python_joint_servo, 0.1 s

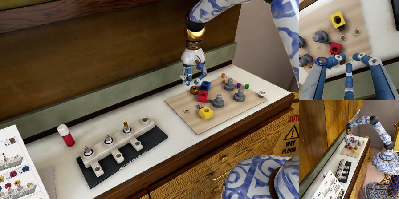R joints 23 32 -10 90 6 59 -48, 496 -248 127, 0 0 -100, 97 23 0, 21, tips 0 -19 146, 16 9 146, -16 9 146. Torso joints 586. Base. Camera 198 358 562, 53 -58 -62, -78 -61 -9
arm.servo_j([0.395, 0.554, -0.174, 1.574, 0.113, 1.023, -0.831])
arm.gripper.move(0.021)
arm.move_thumb(0.000, -0.019, 0.146)
arm.move_index(0.016, 0.009, 0.146)
arm.move_middle(-0.016, 0.009, 0.146)
torso.move(0.586)
base.move(0.000, 0.000, 0.000)

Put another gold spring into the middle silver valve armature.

arm.servo_j([0.479, 0.599, -0.200, 1.509, 0.125, 1.046, -0.858])
arm.move_thumb(0.000, -0.018, 0.146)
arm.move_index(0.016, 0.010, 0.146)
